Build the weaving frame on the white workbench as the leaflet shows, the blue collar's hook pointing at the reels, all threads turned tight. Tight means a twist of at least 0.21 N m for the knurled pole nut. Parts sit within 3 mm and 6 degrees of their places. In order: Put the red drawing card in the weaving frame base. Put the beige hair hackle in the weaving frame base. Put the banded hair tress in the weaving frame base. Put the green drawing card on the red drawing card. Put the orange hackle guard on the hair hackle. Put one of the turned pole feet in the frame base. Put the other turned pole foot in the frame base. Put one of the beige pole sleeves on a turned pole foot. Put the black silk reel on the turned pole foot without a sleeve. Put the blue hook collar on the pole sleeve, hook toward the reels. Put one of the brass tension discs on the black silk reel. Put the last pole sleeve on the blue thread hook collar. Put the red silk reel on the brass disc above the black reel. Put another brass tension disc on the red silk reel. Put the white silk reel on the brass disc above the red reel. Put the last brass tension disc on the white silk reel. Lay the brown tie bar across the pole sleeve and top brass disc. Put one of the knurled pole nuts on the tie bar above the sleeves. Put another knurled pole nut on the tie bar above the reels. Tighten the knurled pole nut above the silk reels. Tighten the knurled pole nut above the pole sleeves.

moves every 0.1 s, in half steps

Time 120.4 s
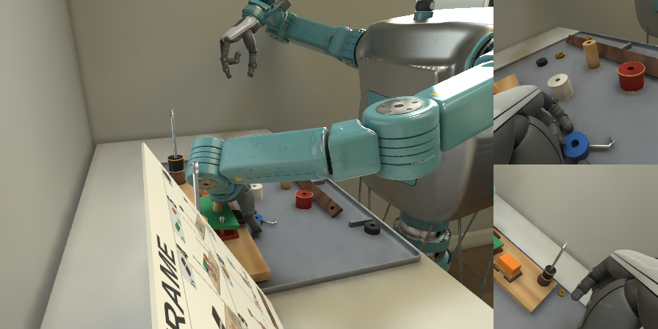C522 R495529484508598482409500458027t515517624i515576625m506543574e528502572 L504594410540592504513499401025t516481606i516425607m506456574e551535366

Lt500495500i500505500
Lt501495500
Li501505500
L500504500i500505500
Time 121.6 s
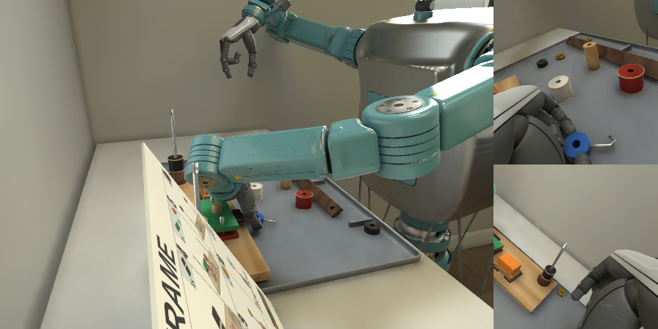C522 R494529484508598482409500458027t515517624i515576625m506543574e528502572 L504592410540591504513499401014t518475607i517434608m506456571e551535366

L503442497501492499500t500496498i501506498m500500497e511466471
L504430496501484499500t500498499i501505499m500500497e518458460
L506434492500474500500t499498499i501505498m500500497
L507442493500466500500m500500497
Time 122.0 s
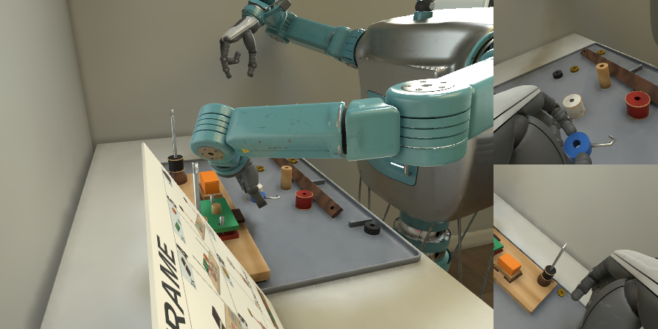C522 R494528484508598482409500458027t515517624i515576625m506543574e528502572 L505581409540591509523499403014t518474607i517434608m506456568e555528359

L509446492500462500500
L509446492500462500500t500497498m500499498
L509448492501462499500i501507497m500499498
L509448492503462500500t500496498m500499498
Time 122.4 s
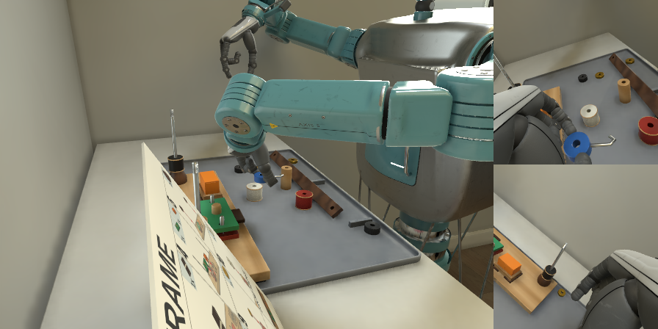C522 R494529484508598482409500458027t515517624i515576625m506543574e528502572 L507568408535591520551499414014t518474607i517434608m506455565e564522348

L509448489500462500500t499495498i501508497e547464460
L509448489500462500500t499494497i501509496m500500499e544462465
L506450489500462500500i502509496m500500499e541466471
L505454488500462500500e540470475
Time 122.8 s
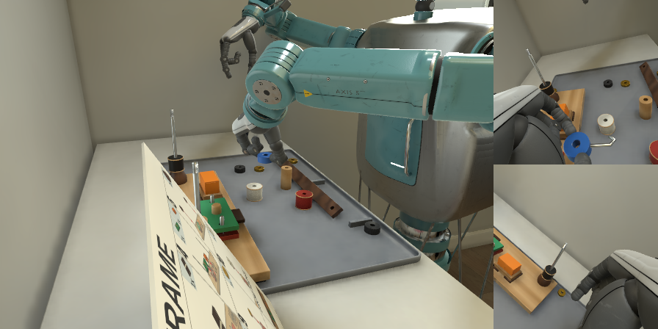C522 R494529484508598482409500458027t515517624i515576625m506543574e528502572 L508558406528592529573499431014t518474607i517434608m506455563e573515341

L501458486500462500500e539468478
L499460484500464500500
L497464481501464499500t500496498i501507497
L494464478500462500500t499498499i500505498
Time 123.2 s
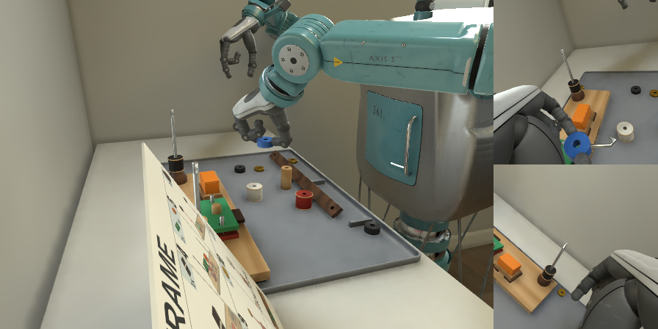C522 R494529484508598482409500458027t515517624i515576625m506543574e528502572 L507549402520591535588499453014t518474607i518434608m506455563e580509337

L493468477500462500500m500500501
L490470477500462500500
L486476472500462500500m500500502
L483478472500462500500
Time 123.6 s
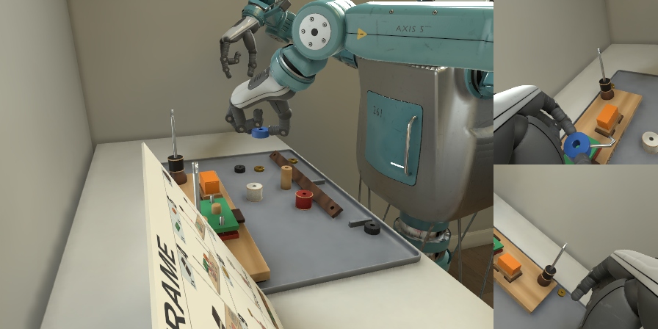C522 R494529484508598482409500458027t515517624i515576625m506543574e528502572 L505544397509592539598500479015t517474607i517434608m506455564e585505335

L480480469500462500500
L479484468499462499500e510478499
L476488465499462499500e507478502
L474488465499462501500e501482504
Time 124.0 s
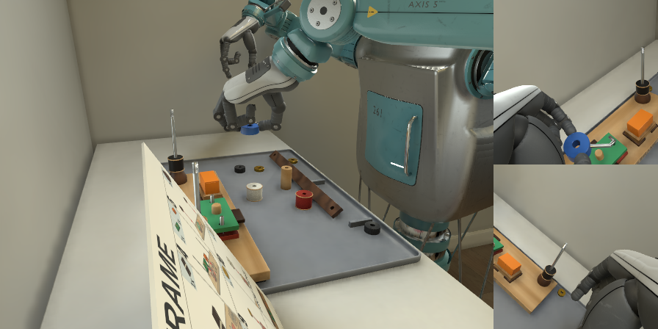C522 R494528484508598482409500458027t515517624i515576625m506543574e528502572 L500540390499592540600499506015t517474607i517434608m506455565e588501335

L471492462499462501500e500488503
L470494460500462500500e494490505
L468494459500462500500e493486507
L468496459500462500500
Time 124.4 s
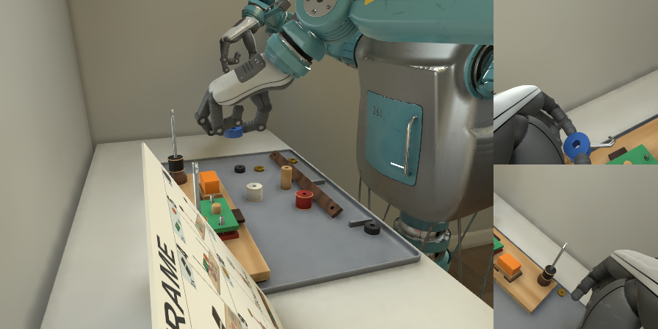C522 R494529484508598482409500458027t515517624i515576625m506543574e528502572 L493539382488592538595499533015t517474607i517434608m506455565e587499336

L468494462499462501500
L470498460500462500500
L467496460500462500500
L468496462500462500500
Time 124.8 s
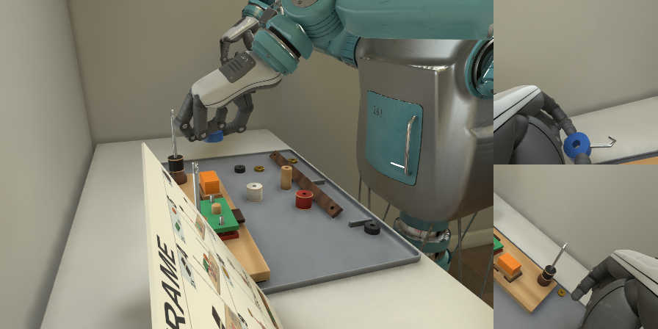C522 R494529484508598482409500458027t515517624i515576625m506543574e528502572 L486538373478592534582499557015t517474607i517434608m506455565e584497338

L471498464497462500500
L475504469497466500500
L483518478500478500500
L489528485500490500500e490506504
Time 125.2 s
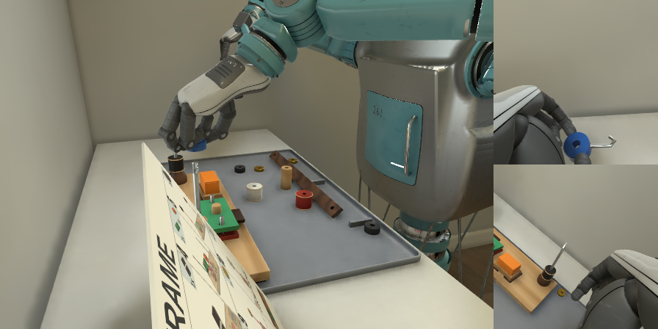C522 R494529484508598482409500458027t515517624i515576625m506543574e528502572 L481540368472592528569499572015t517474607i517434608m506455565e579496341

L495520494e497498503
Le500500500
L500500500
hold
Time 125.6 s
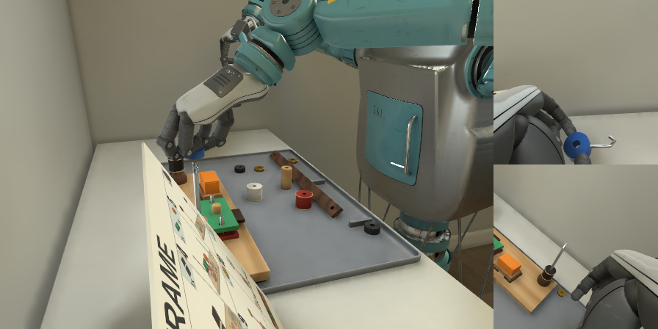C522 R495528484508598482409500458027t515517624i515576625m506543574e528502572 L481542367472592528569499572015t517474607i517434608m506455565e578497341

hold
hold
hold
L501504499501504501500
L501508499501506501500
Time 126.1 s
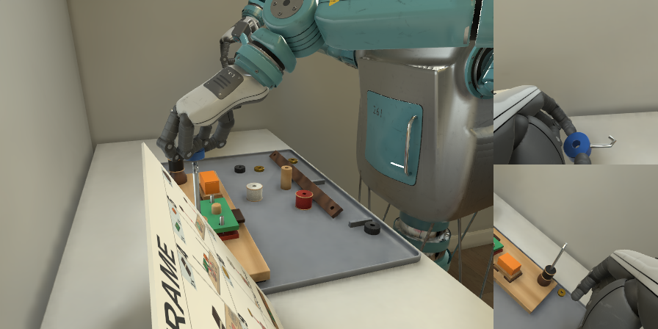C522 R494529484508598482409500458027t515517624i515576625m506543574e528502572 L481543367472592529570499571015t517474607i517434608m506455565e579497341

L501512499501506501500
L500512500
L500512500
L500508500
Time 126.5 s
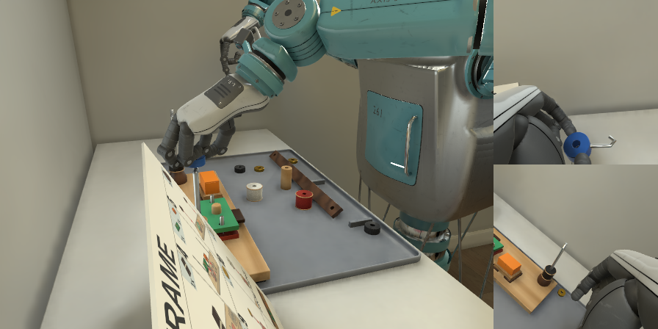C522 R494529484508598482409500458027t515517624i515576625m506543574e528502572 L481545367472591529572499570015t517474607i517434608m506455565e579499340

hold
hold
L500502500
L500510500
L500522500
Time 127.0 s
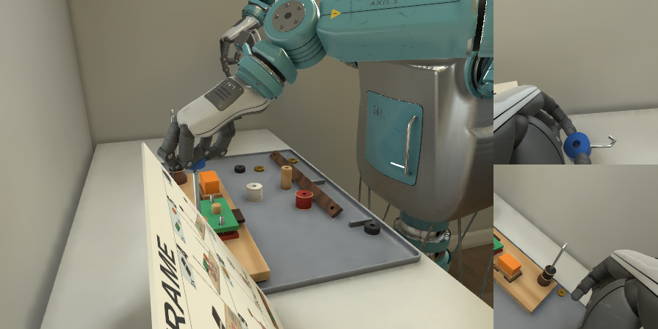C522 R494529484508598482409500458027t515517624i515576625m506543574e528502572 L481546367472591529571499570015t517474607i517434608m506455565e579499340

L500538500
L500550500e496514498
L500558500
L500560500
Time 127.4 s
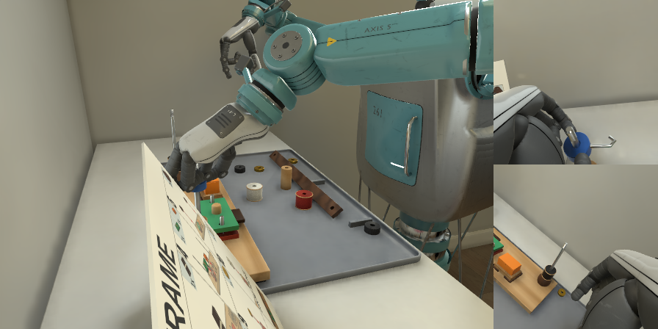C522 R494529484508598482409500458027t515517624i515576625m506543574e528502572 L481555367472591529572499570015t517474607i517434608m506455565e578502339

L501556499
L501548499
L500534500
L500522500
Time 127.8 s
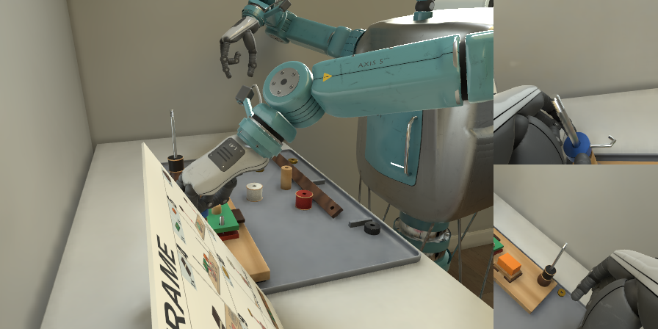C522 R494529484508598482409500458027t515517624i515576625m506543574e528502572 L481565367472591530572499570015t517474607i517434608m506455565e577507339

L500510500
hold
L500500500
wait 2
Lt500499499i500503499
Lt499500500i500501500
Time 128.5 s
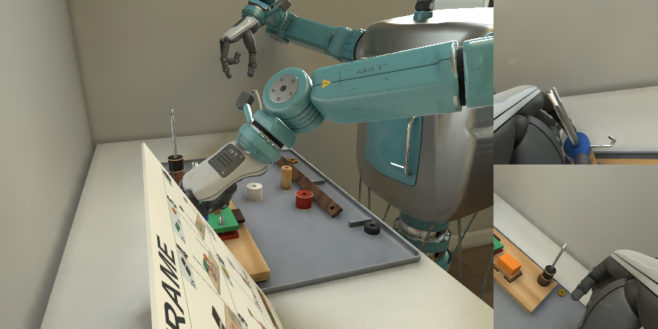C522 R494529484508598482409500458027t515517624i515576625m506543574e528502572 L481567367472591529571499570015t517474607i517434608m506455565e577508339

Lt500501500i500499500
Lt500502500i500498500
Lt500503500i500498500
Lt500503500i500497499
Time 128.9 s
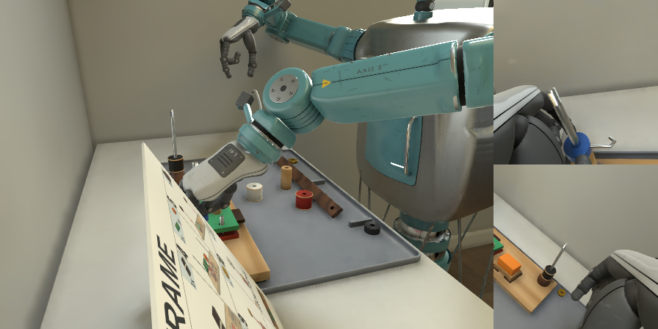C522 R494529484508598482409500458027t515517624i515576625m506543574e528502572 L481567367472591529571499570018t517476607i517432609m506455565e577508339

Lt499507500i499493499m500501503
Lt499504499m500501505
Lm500501507
Lm500500506
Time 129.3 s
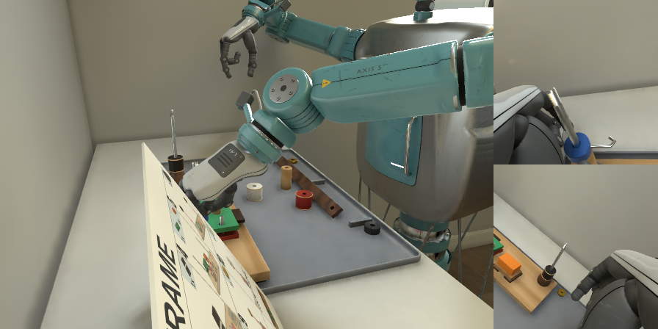C522 R494529484508598482409500458027t515517624i515576625m506543574e528502572 L481567367472591529572499570026t516482607i516425608m506456570e577508339

Lm500500504
hold
Lm500500501
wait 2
L503482497t500499500i500502500
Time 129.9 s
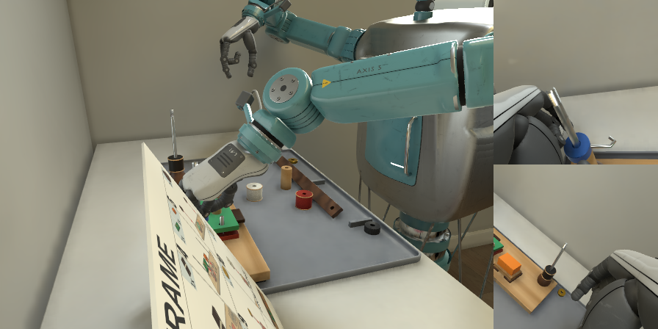C522 R494529484508598482409500458027t515517624i515576625m506543574e528502572 L481567367472591529571499570026t516481606i516425608m506456574e577508339

L509462492500502500500t500496500i500504499m500500498e513478496
L524442481500514500500t500499500i500501500m500500501
L540434475500526500500m500500501
L541424492500534500500
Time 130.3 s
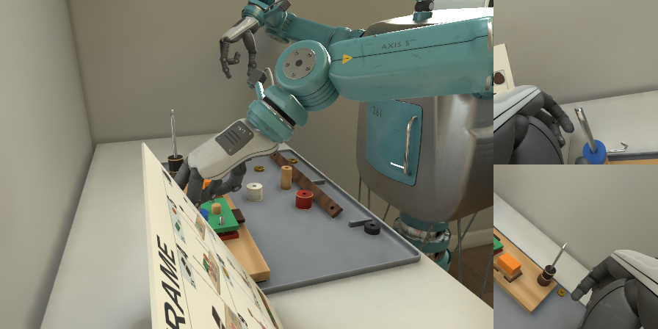C522 R494529484508598482409500458027t515517624i515576625m506543574e528502572 L486556363475591532577499563023t516480606i516427608m506456574e585504336

L534418520500538500500
R499500501 L526430544500540500500
L524450556499540499500
L521476568500540497500e494488505
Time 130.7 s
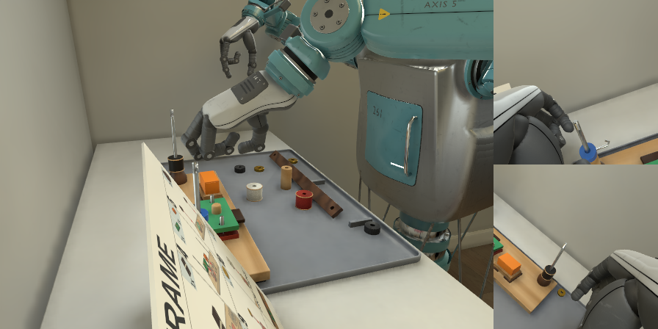C522 R494529484508598482409500458027t515517624i515576625m506543574e528502572 L492542371484592537592500540024t516480606i516426608m506456575e590501334

L518496580501540499500e485492508
L515518591500538500500e480500507
L513534598500538500500e467508511
L512542603500540500500e458512516
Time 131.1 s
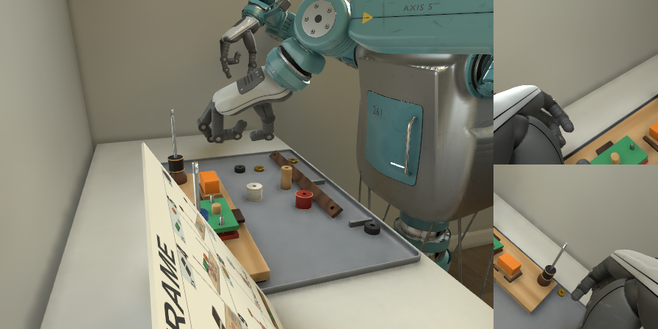C522 R494529484508598482409500458027t515517624i515576625m506543574e528502572 L496545389495592539599499513024t516480606i516426608m506456575e586500336

L513544604503540500500e454510520
L513544604503538500500
L513546604500538500500
L512546605500538500500
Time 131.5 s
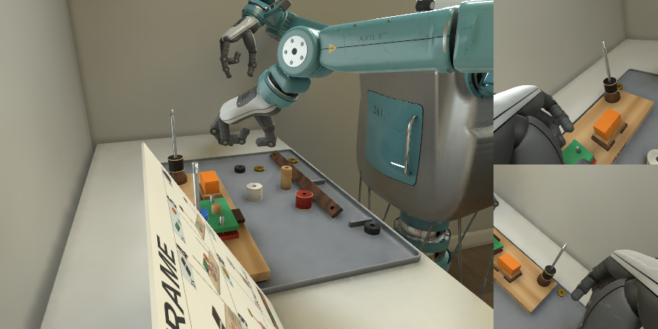C522 R494528484508598482409500458027t515517624i515576625m506543574e528502572 L499554411507592540599499485024t516480606i516426608m506456575e575503341

L512544605500538500500
L512544605501538501500e437522546
L513544604501540501500e438526551
L513544604501538499500e437528559
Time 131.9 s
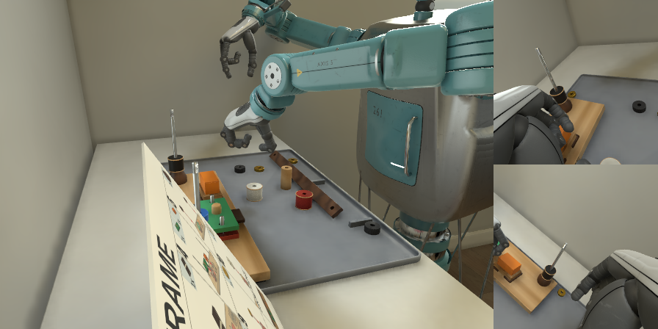C522 R494529484508598482409500458027t515517624i515576625m506543574e528502572 L502563433517592536591500458024t516480606i516426608m506456575e562508350

L512542605501538499500
L513544607500538500500
L514546606501538501500
L513544604501538501500
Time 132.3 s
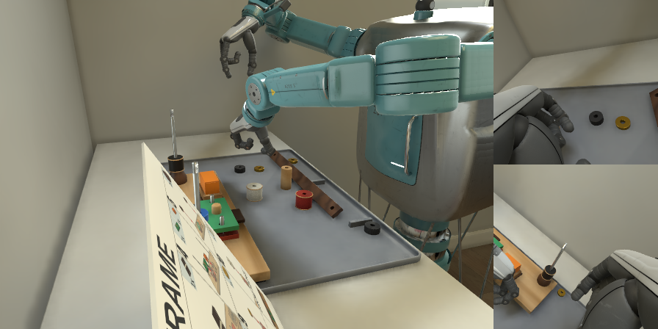C522 R494529484508598482409500458027t515517624i515576625m506543574e528502572 L505572454527591530576499435024t516480606i516426608m506456575e550517365

R500500500 L513544604500538500500e456550591
L512544603500538500500e462548596
L511542593501534501500e473546592
L508540563501522501500
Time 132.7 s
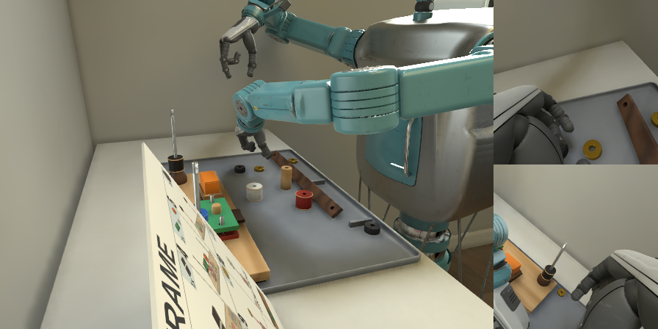C522 R494529484508598482409500458027t515517624i515576625m506543574e528503572 L507582475534591522556499417024t516480606i516426608m506456575e542527384

L505536533500510500500
L501526510500504500500
hold
hold
